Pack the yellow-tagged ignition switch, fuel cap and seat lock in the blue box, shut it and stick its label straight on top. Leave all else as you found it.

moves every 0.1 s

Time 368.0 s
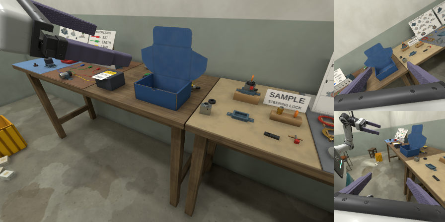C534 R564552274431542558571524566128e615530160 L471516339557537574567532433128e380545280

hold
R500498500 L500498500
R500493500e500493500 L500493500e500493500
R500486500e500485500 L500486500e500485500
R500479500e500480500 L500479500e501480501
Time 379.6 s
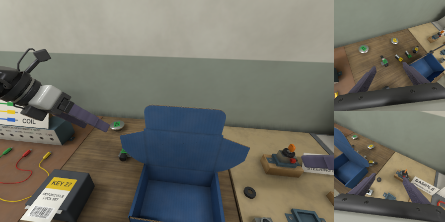C534 R589569307478575562595503530100e630515195 L448576342546582534585472455089e372553266

L521519517483492497482
L524520515484491500500
L526521514484491502491
L528522511485490503500
L530523508486489505491
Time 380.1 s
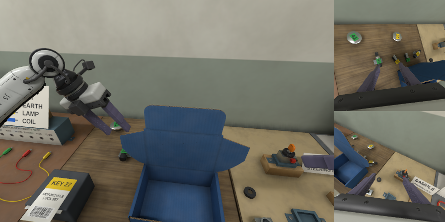C534 R589569307478575562595503530100e630515195 L463587349540591514591463480062e390560287

L531523506486489507500
L532523504487489507497
L532524502489489508500
L531524501490489510500
L529523500491489512500
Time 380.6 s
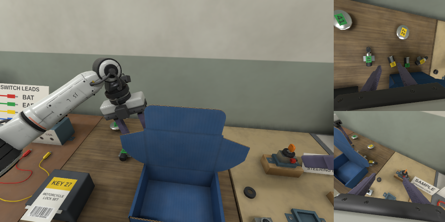C534 R589569307478575562595503530100e630515195 L480601350523597498597478508058e412561301

L526522498492489513500e539492515
L518519497495490513500e531490511
L511514499498492512500e525492507
L506509499499495508500e517493505
L503505500500497505500e508495502
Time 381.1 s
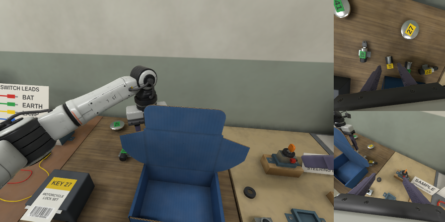C534 R589569307478575562595504530100e630515195 L487609349503600493597499523058e429556306

L500502500e502497501
hold
hold
hold
L500509499500501500500
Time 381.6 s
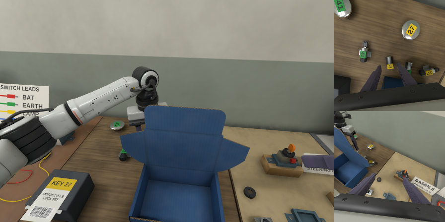C534 R589569307478575562595504530100e630515195 L487609349502600494597500524058e429556307

L501519498500502500500
L501526498500502500500
L501528498
L500525498500501500500
L500518499
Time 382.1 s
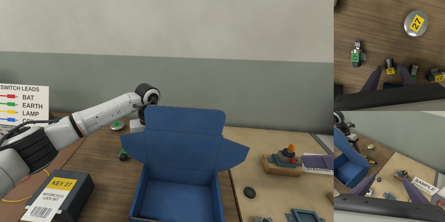C534 R589569307477575562595504530100e630515195 L488623348502600493598500521058e429561305

L500509499
hold
L500500500
L500500500500500500460
L500500500500500500460
L500500500500500500460
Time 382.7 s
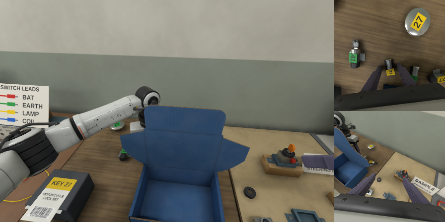C534 R589569307478575562595504530100e630515195 L488624348502600493598500521046e429563305

L500500500500500500460
L500500500500500500472
hold
L500498500
L500489500
L500478501
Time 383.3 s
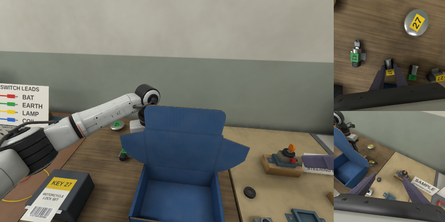C534 R589569307478575562595504530100e630515195 L488621348502600494598500521029e429562305

L500469501
L500465500
L500475499
L500489499
L500498500
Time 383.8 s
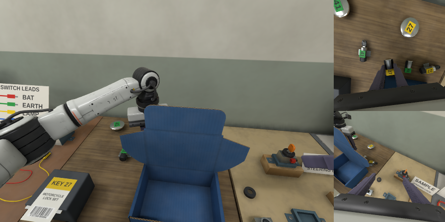C534 R589569307478575562595504530100e630515195 L488609348502600493598500521029e429556307

hold
hold
hold
R501503500500497500500 L496493500
R502506501501494499500 L490484500501501499500e488486501
R502510502501489499500 L483471500502503499500e478476499
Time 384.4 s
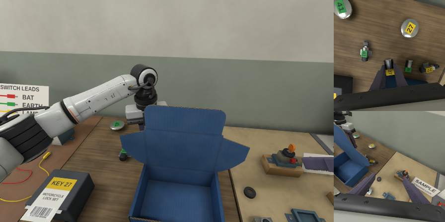C534 R589570307476575562594503533100e631517195 L487607348502600494598500520029e426553307

R501513504501485498500 L477462498502504498500e473471497
R499515509500483498500 L473456497501505498500e471464495
R495515512500482497492 L473455496501506499500
R493513513500484497500e509571536 L476460495500506499500e480469492
R493510513500487498500e501570539 L480466494500506499500e482469491
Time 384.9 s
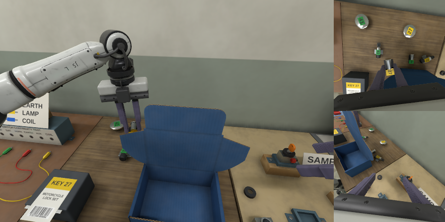C534 R587578312460576552579499562100e637541207 L472583347505600497599496510029e412536304

R491508514499487498500e495555541 L481467493500505499500e484470490
R485509518499485497492e489543548 L478462491499507499500e484468487
R480510523499483496485 L474456488498509499500e484462483
R475511525499482496500 L473454485498510499500e486461481
R472510525499482496493 L475455482497511500500e489465480
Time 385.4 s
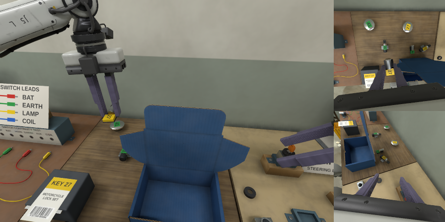C534 R578583323450579537556497583077e630565234 L460562341506600495600494496029e403517295

R470510525499482496500 L477455478497512501500e492466480
R468511524499482496493 L479457474497513501500e494467479
R467512523499482496500 L484461469496515502500e497468478
R467513522499482496500 L491467464496517504500e501468478
R467515520499482497500 L504479462497517505500e504469479
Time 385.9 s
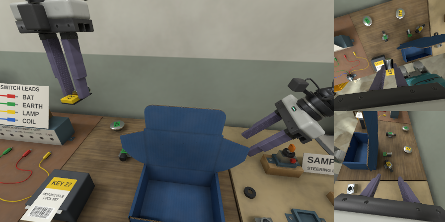C534 R563589335447583518527497596063e615567261 L450542328502599489596495473029e400499283

R468517517499482497500 L516492462499516506500e508472481
R471520514500482497500 L527507466501514506500e511480489
R473521511500482498500 L534518471502511505500e515488498
R476524507499482498500 L539525478503508504500e519492505
R479526504499482498500 L541529483504507503500e524493510
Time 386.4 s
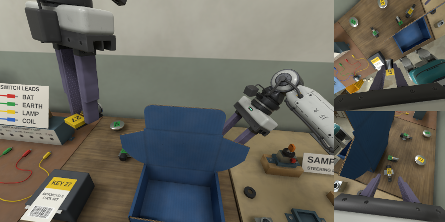C534 R545601343448585494488499599063e597564277 L464544308487599493585507447029e407489279

R484523501500485498500 L542533486504506502500e528495512
R490519500500489498500 L542535489504505502500e532496513
R495511500500494499500 L542536491504504501500e534500515
R498505500501497500500 L541536493504504500500e535506518
L541538494504505500500
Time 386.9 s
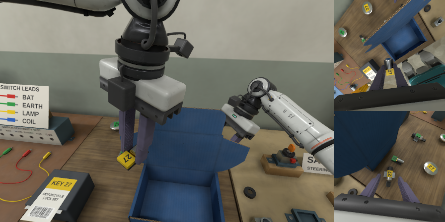C534 R540609343452586485469500595063e589563281 L486563302482598501579515440029e425488286

L540539495503505499500
L539540495502505499500
L538542496501506498500
L536544497501507498500
L534545498500508497500
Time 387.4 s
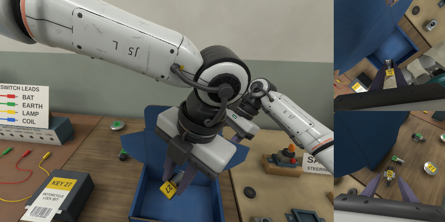C534 R540609343452587485469500595063e589563281 L507586299483598506572517432029e447495294

L531547497497509496500
L528548497495510495500e522529513
L522549498494511494500
L517547498494511494500
L510541499494509495500
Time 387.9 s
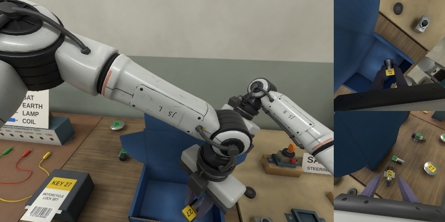C534 R540609343452587485469500595063e589563281 L519609297490599501560507420029e458512301

L505532499496506496500
L502521500498503498500
L501513500500501499515
L501506500
hold
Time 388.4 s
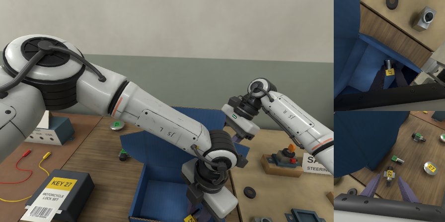C534 R540609343452587485469500595063e589563281 L521623297494600496553500415035e459520304

hold
hold
hold
R495508499 L500489500
R491517499 L500475500
R488522497499500499500 L500460500
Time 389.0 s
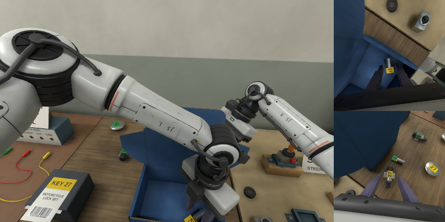C534 R539612343452587485469500595063e588565281 L521619297494600497553500415044e458517303

R487524497 L499451500
R489521497 L499450500
R492515498 L500457500
R496508498 L501474500
L500489500
